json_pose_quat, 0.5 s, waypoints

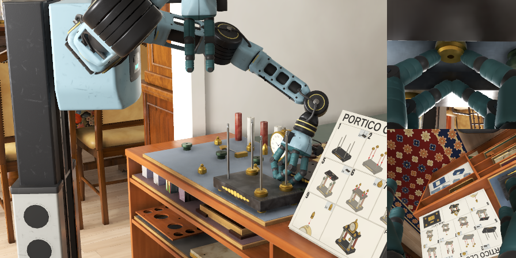R 269 -232 424, 0 0 -100, 0 100 0, 112, tips 19 -66 131, 19 66 131, -19 66 131, -19 -66 131. L 479 180 39, -44 -26 -86, 50 -86 0, 20, tips 19 17 129, 19 -19 130, -19 -5 125, -19 6 126. Base. Camera 276 -1463 603, -2 97 -25, 100 1 -2
{"right": {"position": [0.269, -0.232, 0.424], "rotation": [0.001, 0.000, -1.000, 0.000], "gripper": 0.112, "thumb": [0.019, -0.066, 0.131], "index": [0.019, 0.066, 0.131], "middle": [-0.019, 0.066, 0.131], "ring": [-0.019, -0.066, 0.131]}, "left": {"position": [0.479, 0.180, 0.039], "rotation": [0.069, 0.932, 0.251, -0.252], "gripper": 0.020, "thumb": [0.019, 0.017, 0.129], "index": [0.019, -0.019, 0.130], "middle": [-0.019, -0.005, 0.125], "ring": [-0.019, 0.006, 0.126]}, "base": [0.000, 0.000, 0.000]}

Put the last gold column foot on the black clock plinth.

{"right": {"position": [0.268, -0.233, 0.424], "rotation": [0.001, 0.000, -1.000, 0.001]}, "left": {"position": [0.477, 0.181, 0.083], "rotation": [0.057, 0.943, 0.207, -0.255], "gripper": 0.006, "thumb": [0.019, 0.008, 0.127], "index": [0.019, -0.003, 0.125], "middle": [-0.019, -0.003, 0.125], "ring": [-0.019, 0.004, 0.126]}, "base": [0.000, 0.000, -0.001]}
